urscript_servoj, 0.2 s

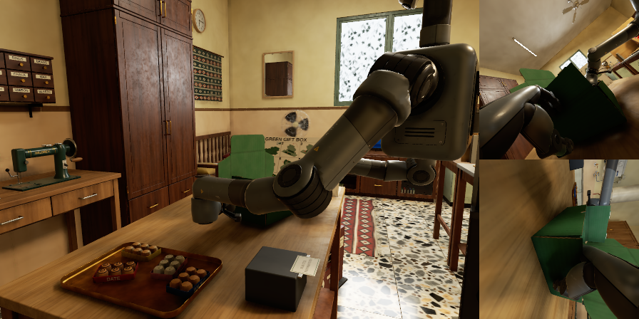R joints 1 23 -15 103 53 -46 -94, 585 -169 33, 73 -1 -68, 4 100 4, 4, tips 17 45 122, 25 65 123, 6 66 124, -14 67 121. L joints 21 39 -22 75 132 -57 -95, 581 130 78, 26 -70 -67, -22 63 -74, 55, tips 17 -11 123, 27 -82 125, 6 -83 125, -16 -83 121. Torso joints 693. Camera -71 909 400, 62 -77 -15, -78 -63 -1
servoj([0.0220, 0.4035, -0.2699, 1.8022, 0.9191, -0.7977, -1.6436]) # right
rq_move(245) # right
set_thumb([0.017, 0.045, 0.122]) # right
set_index([0.025, 0.065, 0.123]) # right
set_middle([0.006, 0.066, 0.124]) # right
set_ring([-0.014, 0.067, 0.121]) # right
servoj([0.3600, 0.6748, -0.3888, 1.3009, 2.3009, -1.0003, -1.6567]) # left
rq_move(109) # left
set_thumb([0.017, -0.011, 0.123]) # left
set_index([0.027, -0.082, 0.125]) # left
set_middle([0.006, -0.083, 0.125]) # left
set_ring([-0.016, -0.083, 0.121]) # left
set_torso([0.693])

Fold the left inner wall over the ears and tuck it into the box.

servoj([0.0107, 0.4017, -0.2762, 1.7787, 0.9412, -0.7495, -1.7077]) # right
rq_move(254) # right
set_thumb([0.022, 0.075, 0.105]) # right
set_index([0.024, 0.051, 0.119]) # right
set_middle([0.006, 0.057, 0.121]) # right
set_ring([-0.014, 0.064, 0.120]) # right
servoj([0.4401, 0.6589, -0.4401, 1.2514, 2.3022, -1.0532, -1.6452]) # left
rq_move(103) # left
set_thumb([0.017, -0.010, 0.123]) # left
set_index([0.027, -0.085, 0.125]) # left
